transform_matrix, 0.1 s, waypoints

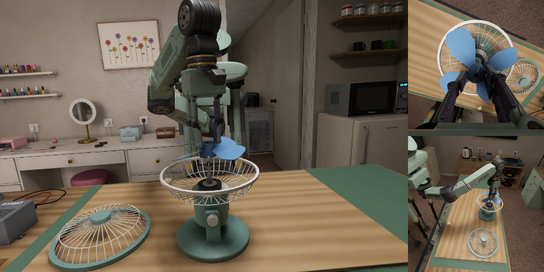R 792 16 261, 0 0 -100, 45 -89 0, 38. Base. Camera 1278 49 366, -98 -8 -21, -7 100 -6
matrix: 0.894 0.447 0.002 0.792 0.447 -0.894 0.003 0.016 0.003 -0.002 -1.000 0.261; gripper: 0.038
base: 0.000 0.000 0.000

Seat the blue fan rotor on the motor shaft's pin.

matrix: 0.895 0.447 0.005 0.794 0.447 -0.895 0.000 0.016 0.005 0.002 -1.000 0.253; gripper: 0.023
base: 0.000 0.001 0.000
